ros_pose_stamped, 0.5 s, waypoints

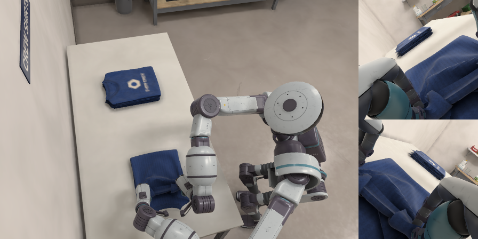R 600 221 58, 9 -25 -96, 51 -82 26, 0, tips 22 53 150, 28 73 154, 5 70 153. L 787 284 55, 10 -24 -97, -30 92 -26, 0, tips 23 -54 151, 26 -70 155, 6 -65 153. Base. Camera 644 806 1509, 0 -57 -82, -99 -9 6
right_pose: {position: {x: 0.5996, y: 0.2213, z: 0.0576}, orientation: {x: 0.954, y: 0.270, z: 0.012, w: 0.134}}
right_gripper: {position: 0.0000}
right_thumb: {thumb_x: 0.0222, thumb_y: 0.0526, thumb_z: 0.1504}
right_index: {index_x: 0.0278, index_y: 0.0725, index_z: 0.1543}
right_middle: {middle_x: 0.0048, middle_y: 0.0696, middle_z: 0.1534}
left_pose: {position: {x: 0.7865, y: 0.2837, z: 0.0554}, orientation: {x: -0.156, y: 0.979, z: -0.128, w: 0.030}}
left_gripper: {position: 0.0000}
left_thumb: {thumb_x: 0.0229, thumb_y: -0.0544, thumb_z: 0.1515}
left_index: {index_x: 0.0256, index_y: -0.0696, index_z: 0.1545}
left_middle: {middle_x: 0.0062, middle_y: -0.0651, middle_z: 0.1529}
base: {forward: 0.0000, left: 0.0000, turn_left: 0.000}

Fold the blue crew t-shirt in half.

right_pose: {position: {x: 0.5996, y: 0.2196, z: 0.0556}, orientation: {x: 0.955, y: 0.275, z: 0.008, w: 0.113}}
right_thumb: {thumb_x: 0.0234, thumb_y: 0.0655, thumb_z: 0.1454}
right_index: {index_x: 0.0290, index_y: 0.0585, index_z: 0.1494}
right_middle: {middle_x: 0.0063, middle_y: 0.0647, middle_z: 0.1514}
left_pose: {position: {x: 0.7873, y: 0.2824, z: 0.0545}, orientation: {x: -0.157, y: 0.981, z: -0.111, w: 0.027}}
left_thumb: {thumb_x: 0.0216, thumb_y: -0.0513, thumb_z: 0.1515}
left_index: {index_x: 0.0281, index_y: -0.0656, index_z: 0.1525}
left_middle: {middle_x: 0.0059, middle_y: -0.0689, middle_z: 0.1537}
base: {forward: -0.0001, left: 0.0001, turn_left: 0.000}
